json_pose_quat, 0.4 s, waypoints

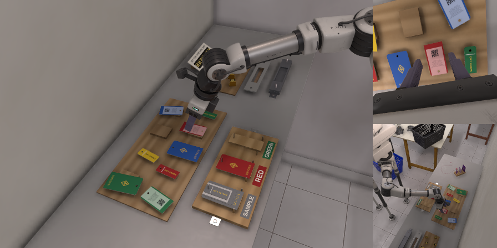R 862 -20 49, 32 7 -95, 21 -98 0, 55. Camera 463 538 689, 44 -58 -69, -82 -56 -5
{"arm": {"position": [0.862, -0.020, 0.049], "rotation": [0.019, -0.981, -0.102, -0.165], "gripper": 0.055}}

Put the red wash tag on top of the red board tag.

{"arm": {"position": [0.862, -0.021, 0.023], "rotation": [0.020, -0.981, -0.102, -0.164], "gripper": 0.049}}
